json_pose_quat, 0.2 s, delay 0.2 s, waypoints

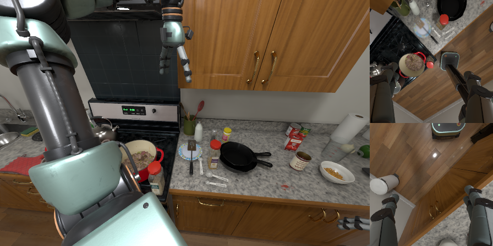R 657 -237 1081, 0 0 -100, 0 100 0, 126, tips 0 -75 146, 12 74 147, -12 74 147. L 393 461 1528, 0 0 -100, 0 -100 0, 126, tips 0 75 145, 12 -74 147, -12 -74 147. Camera 111 69 1644, 53 63 -57, 77 -64 0
{"right": {"position": [0.657, -0.237, 1.081], "rotation": [0.001, 0.000, -1.000, 0.001], "gripper": 0.126, "thumb": [0.000, -0.075, 0.146], "index": [0.012, 0.074, 0.147], "middle": [-0.012, 0.074, 0.147]}, "left": {"position": [0.393, 0.461, 1.528], "rotation": [0.000, 1.000, 0.000, -0.001], "gripper": 0.126, "thumb": [0.000, 0.075, 0.145], "index": [0.012, -0.074, 0.147], "middle": [-0.012, -0.074, 0.147]}}

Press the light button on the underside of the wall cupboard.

{"left": {"position": [0.394, 0.447, 1.478], "rotation": [0.044, 0.991, 0.122, -0.032]}}
